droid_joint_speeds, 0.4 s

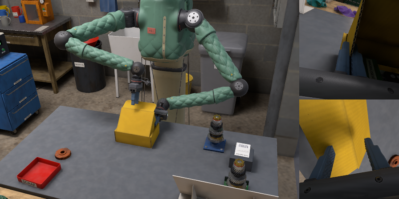R joints 89 30 -110 124 53 -77 12, 632 -8 1047, 39 0 -92, 92 0 39, 54. L joints 36 43 -87 117 -50 -79 102, 653 122 925, 100 2 -8, 2 -100 2, 2. Torso joints 862. Base. Camera 2141 638 2032, -81 -29 -51, -32 95 -4

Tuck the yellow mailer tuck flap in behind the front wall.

[-0.11, -0.02, -0.04, -0.16, -0.02, 0.11, -0.09, 0.51, 0.00, 0.00, 0.00, 0.00, 0.00, 0.00, 0.00, 1.00, 0.000, 0.000, 0.000, 0.003]
